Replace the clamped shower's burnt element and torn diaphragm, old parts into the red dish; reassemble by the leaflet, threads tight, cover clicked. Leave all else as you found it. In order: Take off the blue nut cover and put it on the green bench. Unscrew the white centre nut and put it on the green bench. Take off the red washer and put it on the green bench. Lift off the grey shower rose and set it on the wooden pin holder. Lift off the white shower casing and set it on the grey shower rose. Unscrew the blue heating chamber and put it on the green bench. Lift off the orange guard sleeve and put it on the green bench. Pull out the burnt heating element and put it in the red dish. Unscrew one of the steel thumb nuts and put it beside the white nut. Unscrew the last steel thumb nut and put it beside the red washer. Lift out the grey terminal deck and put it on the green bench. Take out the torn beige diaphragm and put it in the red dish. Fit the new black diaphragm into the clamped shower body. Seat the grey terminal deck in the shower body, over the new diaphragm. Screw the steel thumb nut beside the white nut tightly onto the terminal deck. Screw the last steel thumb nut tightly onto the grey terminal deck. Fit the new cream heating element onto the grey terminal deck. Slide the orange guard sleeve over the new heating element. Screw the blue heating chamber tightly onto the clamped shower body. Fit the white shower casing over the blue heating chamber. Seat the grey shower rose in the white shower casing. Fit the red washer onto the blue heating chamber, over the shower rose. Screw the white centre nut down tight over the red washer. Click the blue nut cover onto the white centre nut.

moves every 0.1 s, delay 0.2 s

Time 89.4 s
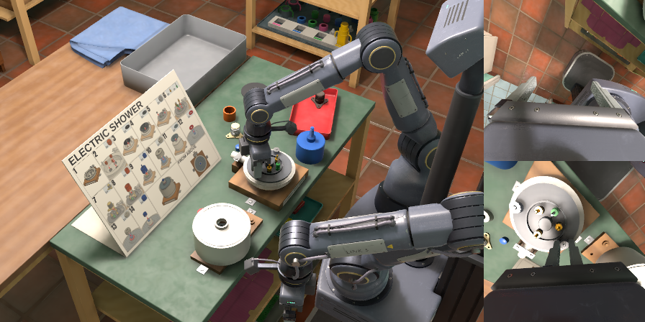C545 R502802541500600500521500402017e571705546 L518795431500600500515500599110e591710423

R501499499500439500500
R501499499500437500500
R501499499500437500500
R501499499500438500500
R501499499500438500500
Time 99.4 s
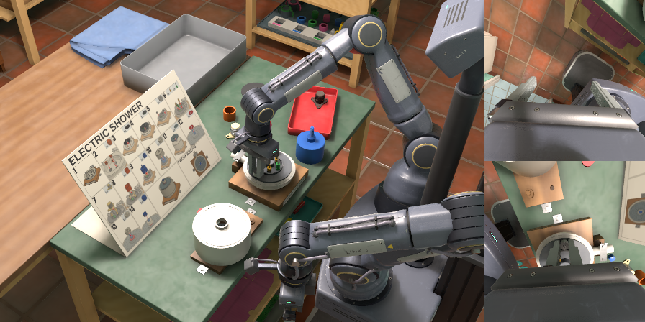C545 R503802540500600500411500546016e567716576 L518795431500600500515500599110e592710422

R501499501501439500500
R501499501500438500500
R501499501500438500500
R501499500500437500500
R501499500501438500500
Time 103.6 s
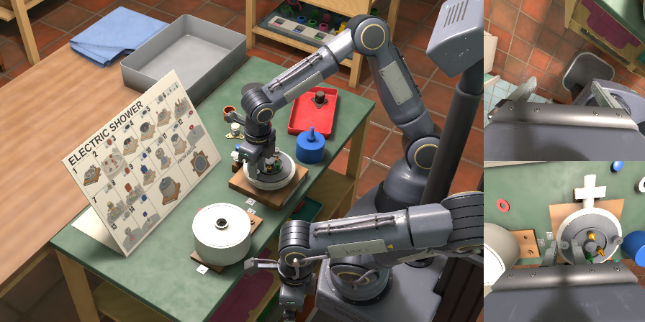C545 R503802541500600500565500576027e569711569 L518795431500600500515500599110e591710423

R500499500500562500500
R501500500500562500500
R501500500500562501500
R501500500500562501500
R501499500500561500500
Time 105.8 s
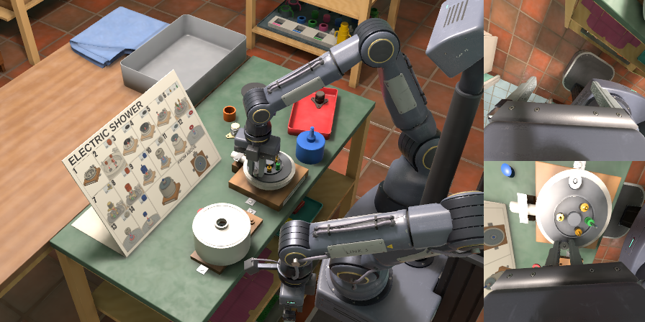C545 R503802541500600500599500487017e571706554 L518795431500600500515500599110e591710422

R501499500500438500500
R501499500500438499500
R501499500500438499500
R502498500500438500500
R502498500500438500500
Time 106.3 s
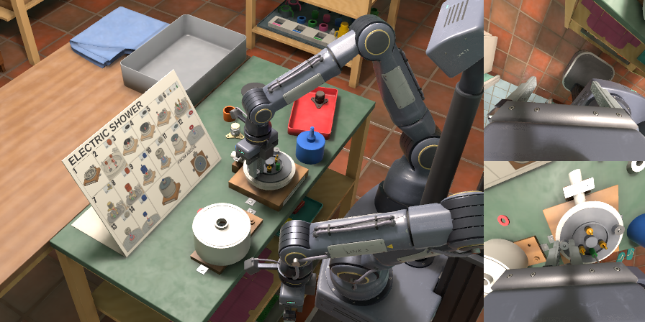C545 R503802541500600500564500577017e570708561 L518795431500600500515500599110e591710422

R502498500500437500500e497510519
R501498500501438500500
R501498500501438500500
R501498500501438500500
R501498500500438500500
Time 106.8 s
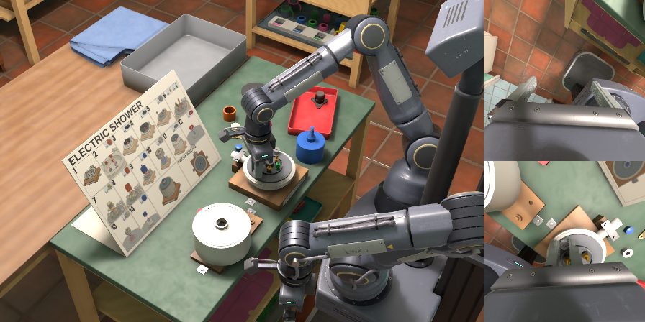C545 R503802541500600500449500586017e568713571 L518795431500600500515500599110e592710422

R501498500500438500500
R501498500501437500500
R501498500501437500500e495513516
R501498500500437500500
R501498500500437500500
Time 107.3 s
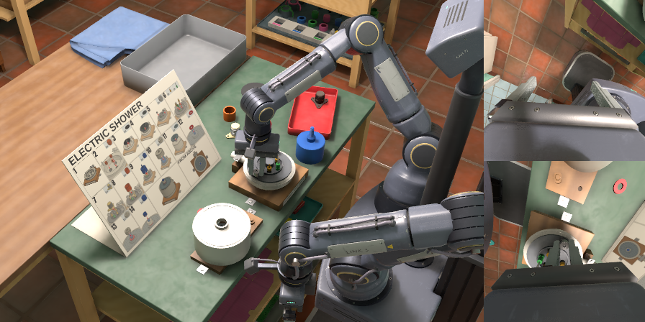C545 R503802541500600501400500504017e567717577 L518795431500600500515500599110e592710422

R501498500500438500500
R501497500500437500500
R501497500500439500500
R501497500500438500500e494519515
R502499500500439500500
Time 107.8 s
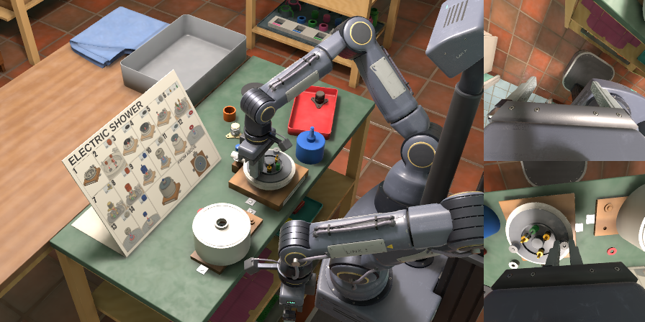C545 R503801541500600500463500407017e564725586 L518795431500600500515500599110e592710423

R502501500500450500500e494518512
R502500500500459500500
R501499500501466500500
R501500500501472500500e491523510
R501499500500484500500
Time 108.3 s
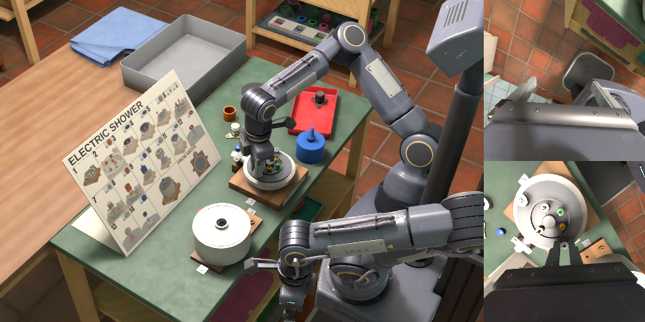C545 R503801541500600500547500412017e562733591 L518795431500600500515500599110e592710423

hold
hold
R501500499500500500500
R501497500e498503501
R501487500e499502501
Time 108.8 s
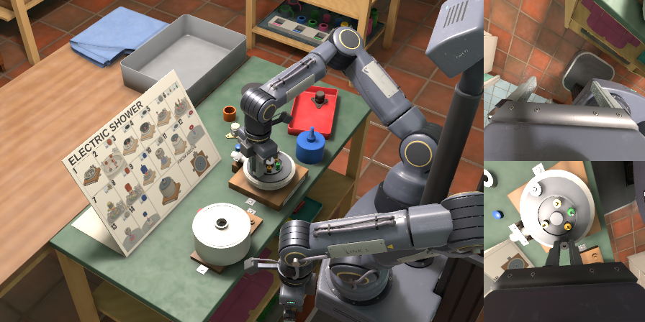C545 R503801541500600500559500419017e560739594 L518795431500600500515500599110e592710422

R501476500500502500500e500499500
R502467500500508500500e503491496
R502462503500518500500
R505457510500534500500
R508456518500548500500
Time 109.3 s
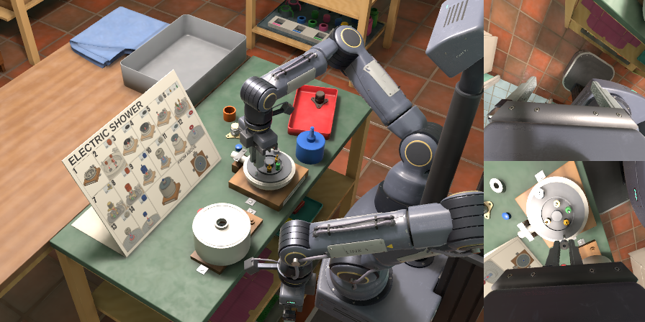C545 R503791541500600500553500415017e560738594 L518795431500600500515500599110e591710423

R512466528500555500500
R514479535500557500500e532479506
R514492537500556500500e532485508
R514502537500557500500e531487507
R514510536500558500500
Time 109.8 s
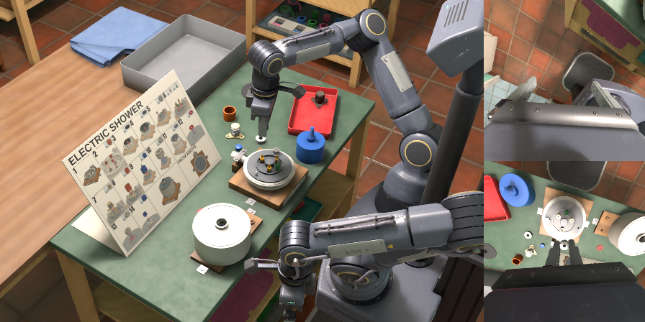C545 R508774553500600500467500405017e573724593 L518795431500600500515500599110e591710422

R513515533500557500500
R513520531500557500500
R512524529500557500500
R511527527500557500500
R509530525500558500500e510497501
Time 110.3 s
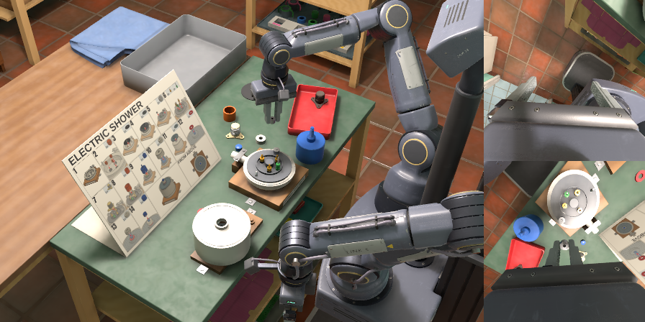C545 R515782571500600500402500480017e588718595 L518795431500600500515500599110e591710422

R509534523500557500500e505500502
R508541521500558500500e501502502
R506545515500555500500e495503501
R505546510500549500500e490506502
R503540505500533500500e489507504
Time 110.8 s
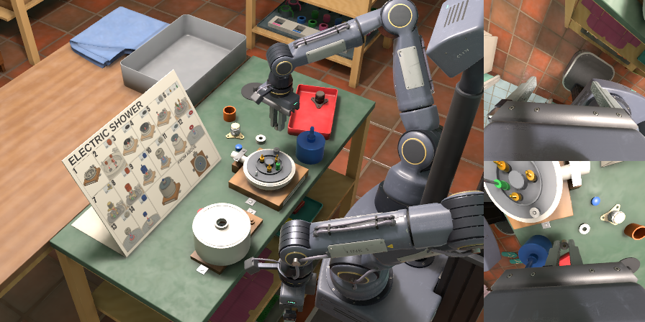C545 R519803584500600500440500580017e592717595 L518795431500600500515500599110e592710422

R501531502500517501500e489508505
R501522500501507500500e492507504
R501514500e494506503
R501506499500500500500e497503501
hold
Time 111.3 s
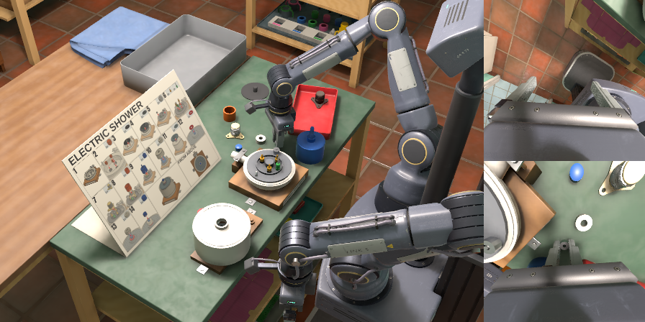C545 R520818585500600500470500595017e587721597 L518795431500600500515500599110e592710422

hold
R500500500500500500511
hold
hold
hold
R501496500
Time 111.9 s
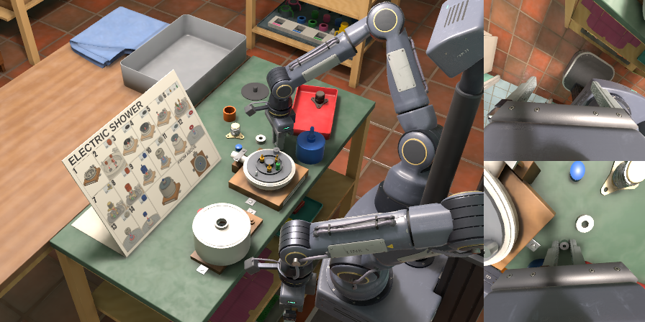C545 R520819585500600500470500595028e586721597 L518795431500600500515500599110e592710422

R501485499500503500500
R500475497500512500500
R500469492500531500500
R499468487500548501500
R499470483500557500500
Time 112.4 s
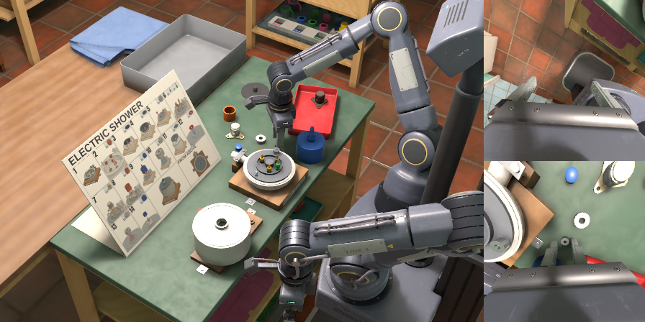C545 R520811584500600500489500599028e589717593 L518795431500600500515500599110e592710422

R499474483500558500500
R499477483500559500500e503487482
R499479483500559500500
R499481483499558500500
R499481482500559500500
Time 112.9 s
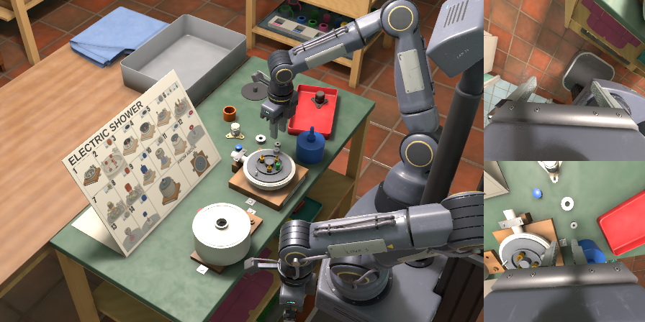C545 R519798575500600500579500561028e590708583 L518795431500600500515500599110e592710422

R499481482500559500500
R499482482500558500500
R499483480500559501500
R499489482500558500500e500494488
R499504487500558500500e496497491
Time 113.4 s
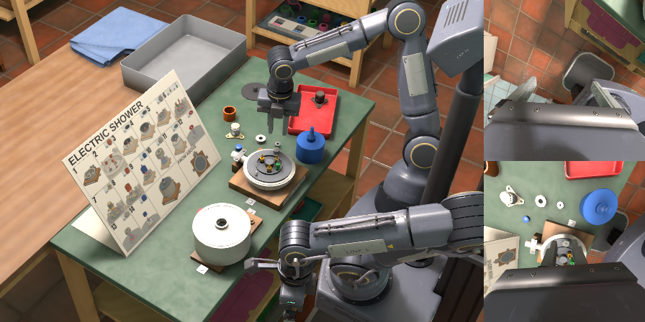C545 R518788566500600500592500460028e591703573 L518795431500600500515500599110e592710422

R500516494500554500500
R501519498500540500500
R500514500500526501500
R501512500500520501500
R501512499499520500500e494497484
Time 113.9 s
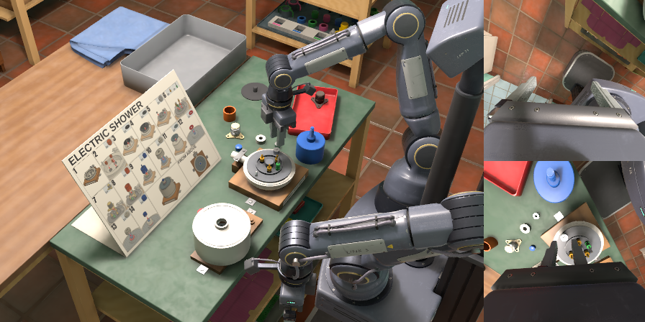C545 R517794562500600500535500406028e588703569 L518795431500600500515500599110e591710423

R501513499499519500500e491493467
R500515499500518500500e488493458
R500514500501516500472e487496462
R501509502501510500500e492499477
R501503502
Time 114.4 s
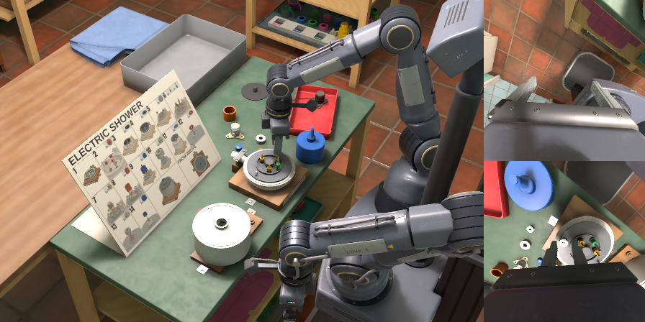C545 R517801562500600500502500400028e583700554 L518795431500600500515500599110e592710423

hold
hold
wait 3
R501499500500475500500e500499499
R501499500500450500500
R501499500500439500500
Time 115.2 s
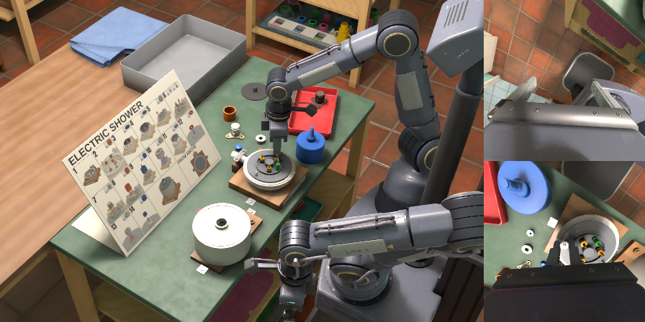C545 R517802562500600500498500400016e582700552 L518795431500600500515500599110e592710423

R501499500500438500500
R501499500500437500500
R501499500500438500500
R501499499500439500500
R501499499500438500500
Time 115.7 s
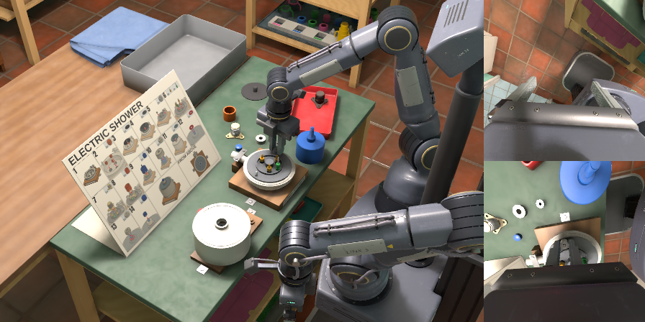C545 R517802562500600501584500446016e583701558 L518795431500600500515500599110e591710423

R501499499500438500500
R501499499500437500500
R501499499500437499500
R501499500500439499500
R501499500500437500500
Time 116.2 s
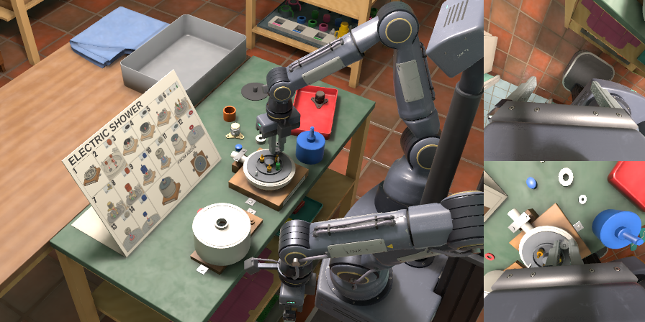C545 R517802562499600501586500552016e585703566 L518795431500600500515500599110e591710423

R501499500500437500500
R501499500500438500500
R501499500500438500500
R501499500500439500500
R501499500500439500500
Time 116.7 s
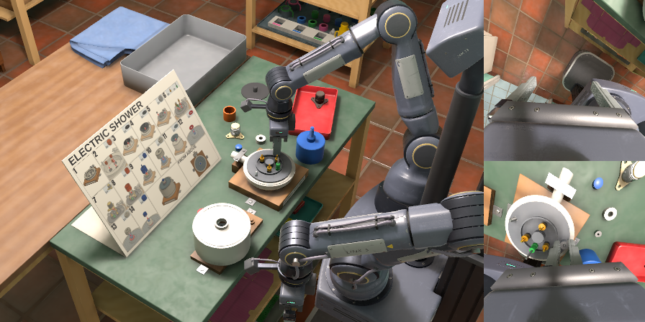C545 R517802562499600500491500600016e585705573 L518795431500600500515500599110e591710422

R501499500500438500500
R501499500501437500500
R501499500501437500500
R501499500500438500500
R501499500500438500500
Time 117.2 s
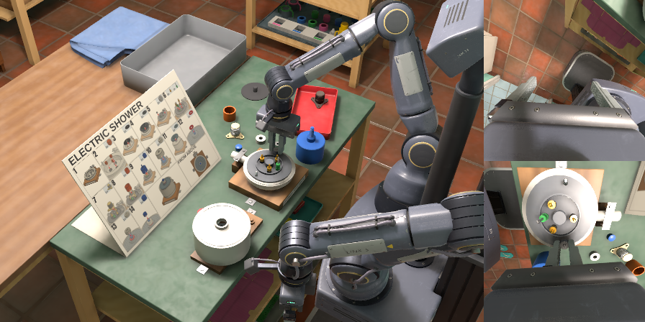C545 R517802562500600500403500525016e585709581 L518795431500600500515500599110e591710422

R501499500500437500500
R501499500500437500500e500512516
R501499500500437500500
R501499500500437500500e499515519
R501499500500440500500
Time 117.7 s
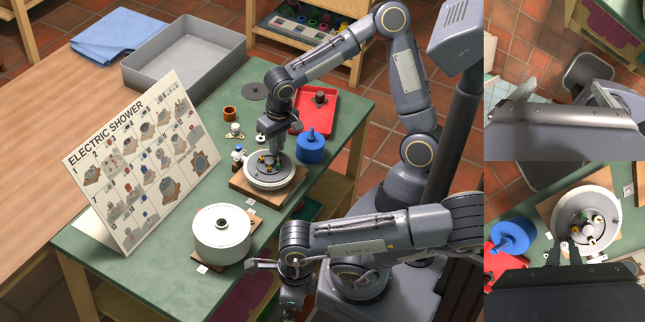C545 R517802562500600500435500424016e585715589 L518795431500600500515500599110e592710422

R501499500500453500500
R501499500500467501500
R501499500500474501500
R501499500500475500500e498508508
R501499499500476499511e495521519
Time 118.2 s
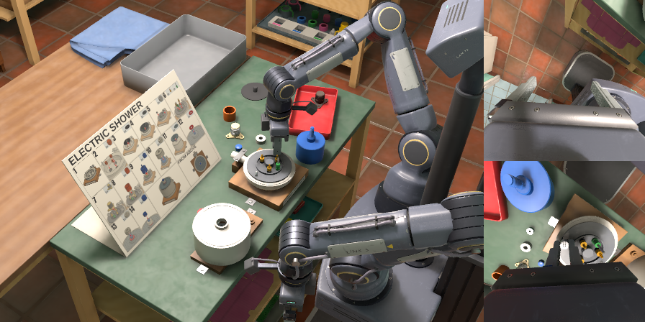C545 R517802562500600500508500400016e585719594 L518795431500600500515500599110e592710423

R501499500500485500500e495523520
hold
R501499499500499500500
hold
hold
